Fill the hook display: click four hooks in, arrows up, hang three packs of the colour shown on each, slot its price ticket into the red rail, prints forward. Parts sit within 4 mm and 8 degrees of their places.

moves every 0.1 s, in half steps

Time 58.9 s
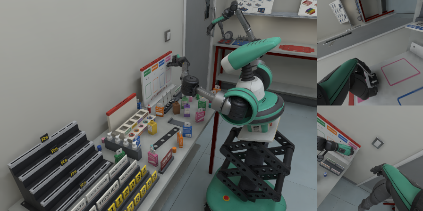C531 R602608686500600501415499553096t515488623i521606624m504606625r487607622l472604602e671628665 L519662683422534552446502416028t515483624i515423625m506457572r490459563l479460556e541647554

L509500494498500499500r500500502
L518500499498502496500r500500502l500500502
L524498505495502494500
L522498511495502494500r500501501l500500502
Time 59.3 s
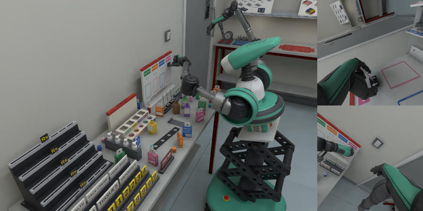C531 R602608686500600501415500553096t515488623i521606624m504606625r487607622l472604602e671628665 L522662683423537552445502416028t515483624i515423625m506457574r490459565l478461558e541646555

L516498512496502492500r500501501
L507500508l501500501
L503498502
hold
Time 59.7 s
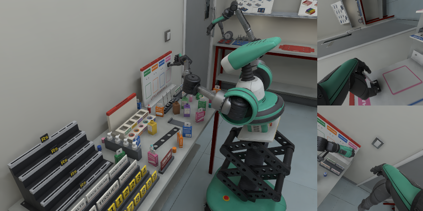C531 R602608686500600501415500553096t515488623i521606624m504606625r487607622l472604602e671628665 L524662685425541552444503417028t515483624i515423625m506457574r490460566l479461559e543645557

hold
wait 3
L496500502
L495500504499498502500
L494498505
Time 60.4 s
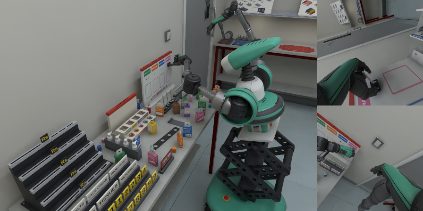C531 R602608685500600501415499553096t515488623i521606624m504606625r487607622l472604602e671628665 L523662685424540551445502416028t515483624i515423625m506457574r490460566l479461559e543646557

L491498506
L488500506t499499500
L484502508
L481504508t497498500
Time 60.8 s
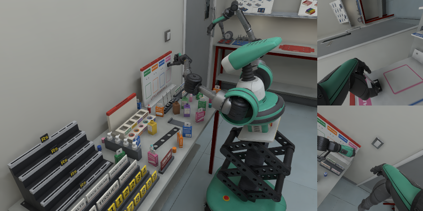C531 R603607685500600501415499553096t515488623i521606624m504606625r487607622l472604602e671628665 L523661686424540551446502416030t518485624i515423625m506457574r490460566l479461559e545645558

L478504509t496497500
L474506511t495496500
L470508513t493495500
L468510513t491494500
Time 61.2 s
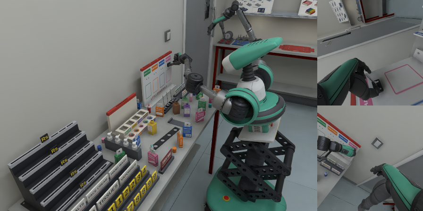C531 R604607684499600501415499553096t515488623i521606624m504606625r487607622l472604602e671628665 L523661687423540550447502416032t521487624i515423625m506457574r490460566l479461559e546645560

L465512513t489492500
L459514514t488491500
L456514515t486489500
L491510506498500499500t484487499
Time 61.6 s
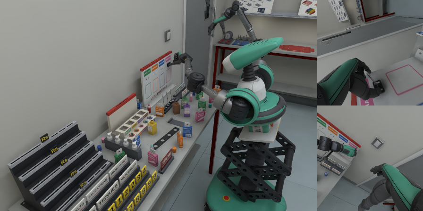C531 R604607684499600501415499553096t515488623i521606624m504606625r487607622l472604602e671628665 L523660687422541548448502414034t523489625i515423625m506457574r490460566l479461559e548646562

Lt482485499
Lt483487498
Lt487485497
hold
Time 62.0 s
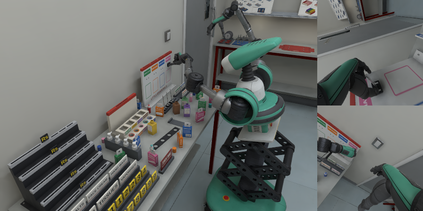C531 R603607685500600501415499553096t515488623i521606624m504606625r487607622l472604602e671628665 L523661687422542547449502414031t516486625i515423625m506457574r490460566l479461559e548645561

Lt487485497
Lt493490498i500502500
L489504502500508503500t497491499i500505500
L498504493t499483497i501514498m500500498r500499498l500500498
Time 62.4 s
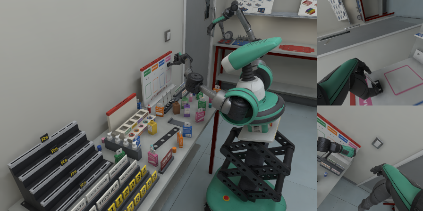C531 R603607685500600501415499553096t515488623i521606624m504606625r487607622l472604602e671628665 L523661686423541548448502415027t517484625i515427625m506457574r490460566l479461559e547645560

L515506481502510501500t500473494i503523494m500500497r500500497
L538504466502510501500t499499500i500497500m500500501r500500501l500500501
L566498452502510501500t501504501r500500502
L578494444500508497500t503508501i498485503
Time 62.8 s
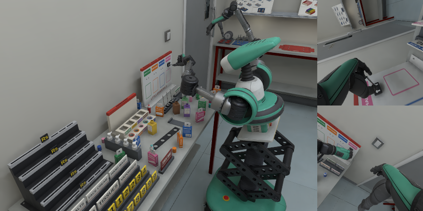C531 R602608686500600501415500553096t515488623i521606624m504606625r487607622l472604602e671628665 L529662681425540552444502417018t514477624i516431625m506457574r490460566l479461559e540645553

L558496434493504490500e466486452
L530502427484500478500t500501500e470478450
L493510420475500466500e468482443
L467518415468500456500e468490440
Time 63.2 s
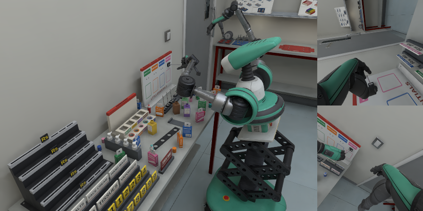C531 R603608686500600501415499553096t515488623i521606624m504606625r487607622l472604602e671628665 L536664664434558547443503418025t515481624i515426625m506457574r490460566l479461560e533642543

L449522411463500449500e470504444
L444524412460500447500
L439526411460500447500
L439528411461500445500
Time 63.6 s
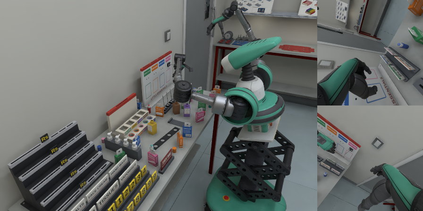C531 R603608686500600501415499553096t515488623i521606624m504606625r487607622l472604602e671628665 L526670645461588528445502417024t515481624i515426625m506457574r490460566l479461560e528645533

L438528410461500445500
L439530411461500445500
L445532418462502448500e501514506
L450538427465502453500e504512518
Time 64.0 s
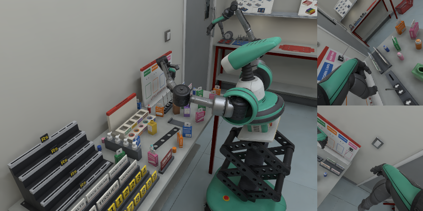C531 R602608685500600501415500553096t515488623i521606624m504606625r487607622l472604602e671628665 L515677627497600503445501417024t515481624i515426625m506457574r490460566l479461560e526650531

L461548445470500460500e507518523
L473560462475500466500
L487570480481500475500
L498572493486500482500
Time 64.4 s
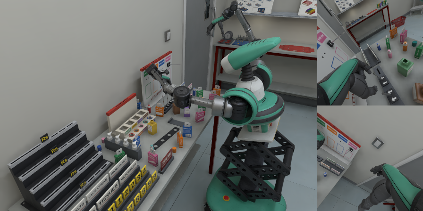C531 R602608686500600501415500553096t515488623i521606624m504606625r487607622l472604602e671628665 L511688619517598489445500416024t515481624i515426625m506457574r490460566l479461560e528655536

L503570500490500487500
L502560501491500488500
L500542500493500492500
L500524500496500495500
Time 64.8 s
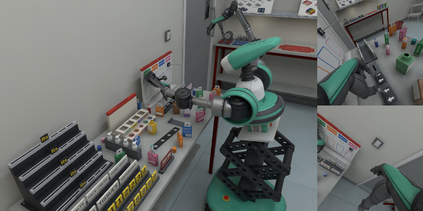C531 R602608686500600501415500553096t515488623i521606624m504606625r487607622l472604602e671628665 L511701619526595483445500416024t515481624i515426625m506457574r490460566l479461560e531660542

L500510500
hold
hold
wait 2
L501500498
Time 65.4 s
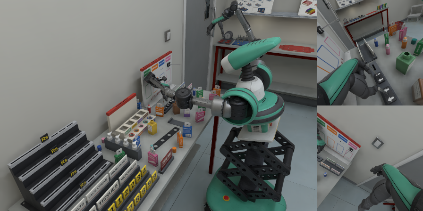C531 R602608686500600501415500553096t515488623i521606624m504606625r487607622l472604602e671628665 L511701619527595483445500416024t515481624i515426625m506457574r490460566l479461560e531661543

hold
hold
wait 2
L503500500
L505500496500498500500
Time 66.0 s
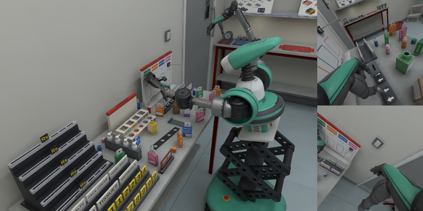C531 R602608686500600501415500553096t515488623i521606624m504606625r487607622l472604602e671628665 L512702619527595483445500416024t515481624i515426625m506457574r490460566l479461560e531661542

L508502496500496500500
L508502496500496500500
L509504494500496500500
L511504496
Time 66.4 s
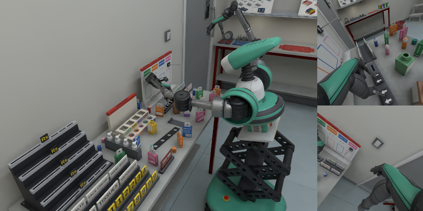C531 R602608686500600501415500553096t515488623i521606624m504606625r487607622l472604602e671628665 L513702619527595483447500415024t515481624i515426625m506457574r490460566l479461560e529662538

L511504496500496500500
L510502497
L508502496498496499500e494498485
L508502496e495496486
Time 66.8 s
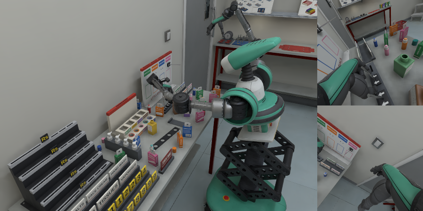C531 R602608686500600501415500553096t515488623i521606624m504606625r487607622l472604602e671628665 L516703618528595483449500414024t515481624i515426625m506457574r490460566l479461560e527663534

L505504496500498500500
L501508498
L501510498
R500500500 L500510500
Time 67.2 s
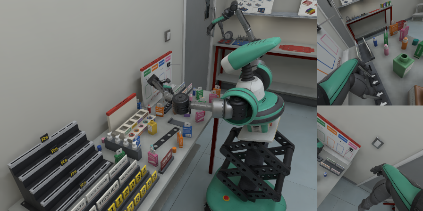C531 R602608686500600501415499553096t515488623i521606624m504606625r487607622l472604602e671628665 L516705617528595484450500413024t515481624i515426625m506457574r490460566l479461560e527664533

L500510500
L500508500
L501506498
L503506500
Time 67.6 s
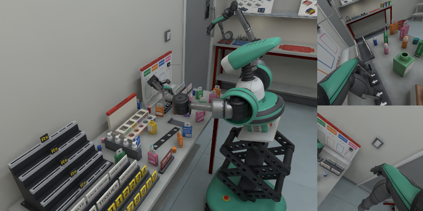C531 R603608686500600501415499553096t515488623i521606624m504606625r487607622l472604602e671628665 L516706617528595484450500413024t515481624i515426625m506457574r490460566l479461560e527664533

L500500500
L500500500
hold
hold
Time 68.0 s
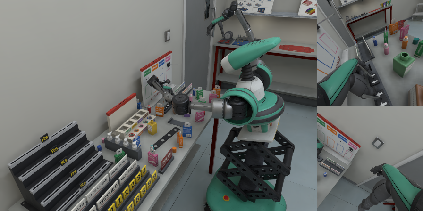C531 R602608686500600501415500553096t515488623i521606624m504606625r487607622l472604602e671628665 L516706617528595484450499413024t515481624i515426625m506457574r490460566l479461560e527664533

hold
hold
L503498500t501498500i500501500
Lt500495500i500504500
Lt500495500
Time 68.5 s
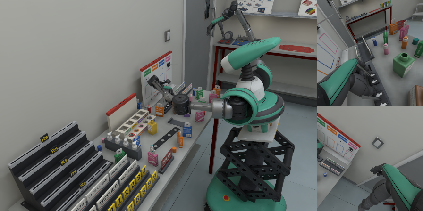C531 R602608686500600501415500553096t515488623i521606624m504606625r487607622l472604602e671628665 L517706617528595483450500413021t515478624i515428625m506457574r490460566l479461560e527664533

Lt500495500i500504500
Lt500499500i499500500
Lt501490498i501510498m500500499r500500499l500500499
Lt502479494i503520494m500500497r500500497l500500497
Lt503471491i504528491
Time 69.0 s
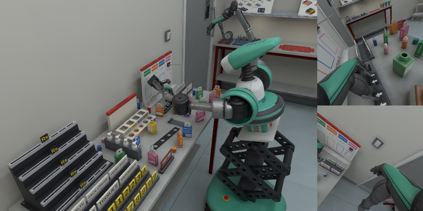C531 R602608686500600501415500553096t515488623i521606624m504606625r487607622l472604602e671628665 L516706617528595484450500413017t515476624i516430625m506457572r490460564l479461558e527664533

Lm500500497r500500497l501500497
L500496500t503472491m500500497r500500497l501499498
L500492500i504527491m500500497r500500497l501499498
L500482500t502472490m500500497r500500497l500500498
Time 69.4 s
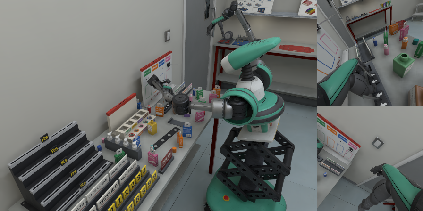C531 R602608686500600501415500553096t515488623i521606624m504606625r487607622l472604602e671628665 L516705617528595484450500413017t515475624i515431625m507457569r490460561l479460555e527664533

L502472501502500501500
L504456505505500506500m500500497r500500497l500500498
L503446512511500516500
L505440524518500529500t502473491m500500497r500499498l500499498
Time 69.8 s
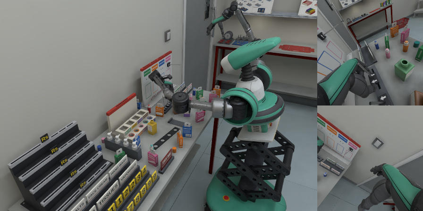C531 R602608686500600501415500553096t515488623i521606624m504606625r487607622l472604602e671628665 L516696619520597489450500413016t515475624i514430625m507457566r490460558l479460553e526661532

L507440533524500541500
L510444543531500549500e491464473
L511448546533500553500m500499499r499499499l500499499e492464474
L509452547533500555500e495468476
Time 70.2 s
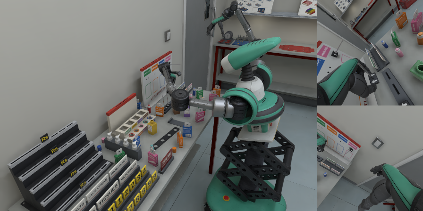C531 R602608686500600501415500553096t515488623i521606624m504606625r487607622l472604602e671628665 L517685629485598509450500414017t515475624i514430625m507456564r490459557l478459551e525654526

L511454548535502557500e497474480
L509454547536502555500m500499499r500499499
L509456547536500555500
L508456549535500557500
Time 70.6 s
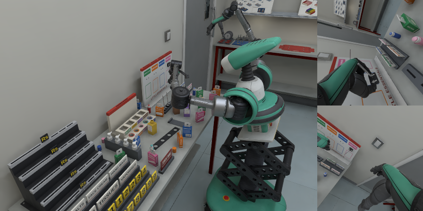C531 R602608686500600501415500553096t515488623i521606624m504606625r487607622l472604602e671628665 L517675640448580531449501414017t515475624i514430625m507455563r490458556l478458551e524649523

L508456549535500557500
L505458549534500554500
L501462548531500551500
L492468547527502543500
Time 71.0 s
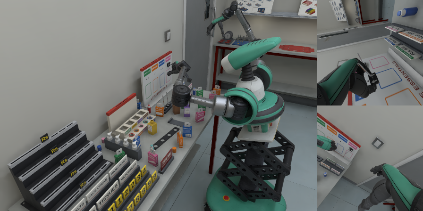C531 R602608686500600501415500553096t515488623i521606624m504606625r487607622l472604602e671628665 L517666650426551545448500414017t515475624i514430625m507455563r490458556l478458551e525647526

L480476543522502534500
L468486536513500520500
L465492529506500509500e507498520
L473496519502500504500e505496514
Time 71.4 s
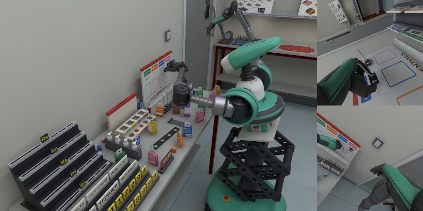C531 R602608686500600501415500553096t515488623i521606624m504606625r487607622l472604602e671628665 L512662658420534549448500415017t515475624i514430625m507455563r490458556l478458551e526649531

L482498511e504494508
Le502498504
L497496500
hold
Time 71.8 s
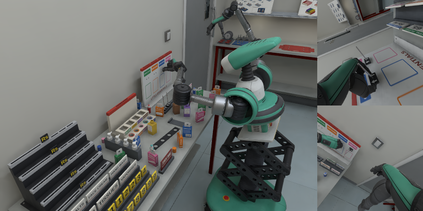C531 R602608686500600501415499553096t515488623i521606624m504606625r487607622l472604602e671628665 L509662659420533550448500415017t515475624i514430625m507455563r490458556l478458551e527649532

hold
hold
Lt501473491i505528490r500499500
hold
hold
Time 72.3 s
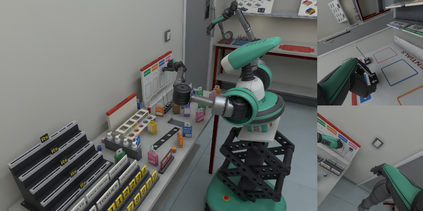C531 R602608686500600501415500553096t515488623i521606624m504606625r487607622l472604602e671628665 L509662659420533550448500415017t514475624i515430625m507455563r490457556l478458551e527649532

hold
L497500500499498502500
L495498504
L494498505499498502500
